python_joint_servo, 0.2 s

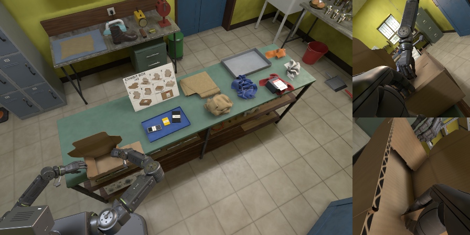R joints 75 56 -106 94 115 -15 -65, 538 -187 837, 33 8 -94, 30 93 19, 0, tips 10 37 101, 17 46 106, 3 46 105, -10 48 101, -23 49 91. L joints 36 38 -48 106 81 -52 -37, 467 32 900, 10 -33 -94, -21 91 -34, 40, tips 12 -13 104, 18 -66 105, 3 -67 104, -10 -66 102, -24 -67 92. Torso joints 727. Base. Camera -70 -502 2177, 51 -12 -85, -25 -97 -1
right.servo_j([1.308, 0.972, -1.857, 1.644, 2.005, -0.269, -1.131])
right.gripper.move(0.000)
right.move_thumb(0.010, 0.037, 0.101)
right.move_index(0.017, 0.046, 0.106)
right.move_middle(0.003, 0.046, 0.105)
right.move_ring(-0.010, 0.048, 0.101)
right.move_little(-0.023, 0.049, 0.091)
left.servo_j([0.623, 0.662, -0.834, 1.852, 1.419, -0.901, -0.638])
left.gripper.move(0.040)
left.move_thumb(0.012, -0.013, 0.104)
left.move_index(0.018, -0.066, 0.105)
left.move_middle(0.003, -0.067, 0.104)
left.move_ring(-0.010, -0.066, 0.102)
left.move_little(-0.024, -0.067, 0.092)
torso.move(0.727)
base.move(0.000, 0.000, 0.000)

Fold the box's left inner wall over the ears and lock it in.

right.servo_j([1.288, 0.959, -1.849, 1.624, 2.017, -0.279, -1.149])
right.move_thumb(0.010, 0.035, 0.101)
right.move_index(0.018, 0.047, 0.106)
right.move_middle(0.003, 0.047, 0.105)
right.move_ring(-0.010, 0.049, 0.101)
right.move_little(-0.023, 0.051, 0.091)
left.servo_j([0.630, 0.649, -0.854, 1.823, 1.403, -0.918, -0.633])
left.gripper.move(0.036)
left.move_index(0.018, -0.062, 0.105)
left.move_middle(0.003, -0.062, 0.108)
left.move_ring(-0.011, -0.066, 0.102)
torso.move(0.725)
